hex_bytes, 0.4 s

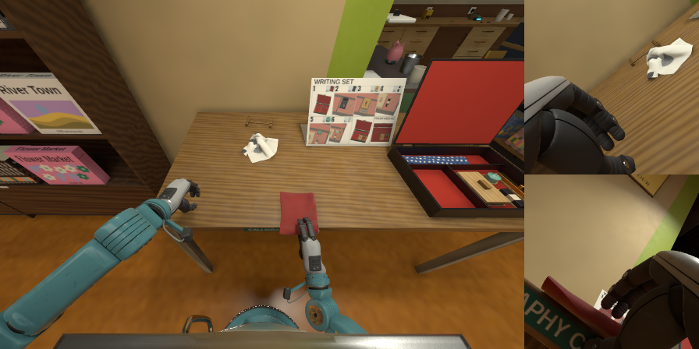R 129 552 250, -7 36 93, 0 -93 36, 35, tips 15 22 125, 21 72 125, 4 72 125. L -204 446 291, 9 93 35, -1 35 -94, 18, tips 15 -30 124, 21 -64 125, 4 -63 125. Base. Head 0 49. Camera 1363, 0 75 66, 100 0 0

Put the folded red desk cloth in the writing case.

8088457E5800800800A1E800800800800800800800800800800800800800800800CEB800800800800800800800800800800800800800800
